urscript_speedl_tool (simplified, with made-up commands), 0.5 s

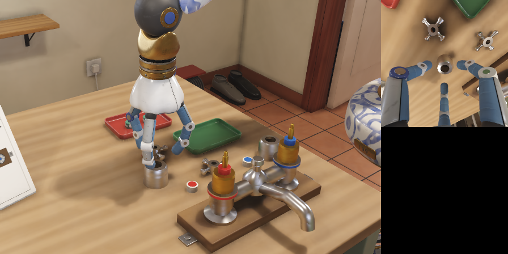R -39 489 764, 0 100 -1, 75 0 -66, 58, tips 0 -37 147, 32 18 147, -32 18 147. Camera 556, 2 50 87, 100 -4 0

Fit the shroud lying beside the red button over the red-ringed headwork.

speedl(in_tool([0.000, -0.001, 0.003, -0.01, 0.01, -0.09]), a=5)
rq_move(152)
set_thumb([0.000, 0.000, 0.000])
set_index([0.000, 0.000, 0.000])
set_middle([0.000, 0.000, 0.000])
